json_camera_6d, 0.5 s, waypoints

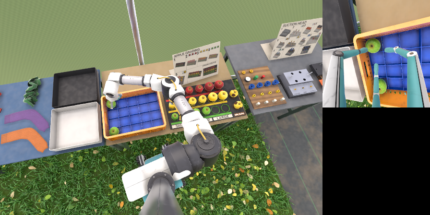R -373 -48 1196, -26 21 94, 83 54 11, 61, tips 0 -37 199, 32 19 199, -32 19 199. Base. Camera 1254, 0 -36 -93
{"arm": {"position": [-0.373, -0.048, 1.196], "rotation": [0.484, -0.817, 0.314, 0.835, 0.538, 0.115], "gripper": 0.061, "thumb": [0.000, -0.037, 0.199], "index": [0.032, 0.019, 0.199], "middle": [-0.032, 0.019, 0.199]}, "base": [0.000, 0.000, 0.000]}

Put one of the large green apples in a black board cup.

{"arm": {"position": [-0.388, -0.050, 1.199], "rotation": [0.484, -0.817, 0.312, 0.833, 0.540, 0.123], "gripper": 0.061, "thumb": [0.000, -0.036, 0.199], "index": [0.031, 0.019, 0.199], "middle": [-0.032, 0.019, 0.199]}, "base": [0.000, -0.001, 0.000]}
